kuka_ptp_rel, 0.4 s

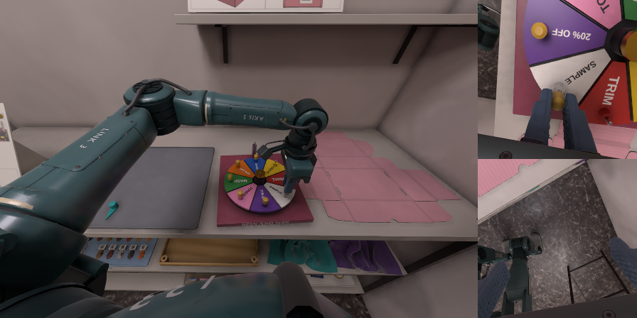R joints -6 108 18 113 -69 93 -152, 353 -398 1052, 0 0 -100, 0 -100 0, 110. L joints 97 9 -95 88 -83 86 2, 437 -29 947, 0 0 -100, 97 24 0, 14. Torso joints 359. Base. Head 16 40. Camera 111 23 1297, 74 21 -64, 27 -96 0

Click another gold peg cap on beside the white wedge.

L: PTP_REL {A1 -0.14, A2 -0.37, A3 -0.08, A4 -0.58, A5 -0.08, A6 -0.07, A7 -0.22}
L: GRIP(0.0)
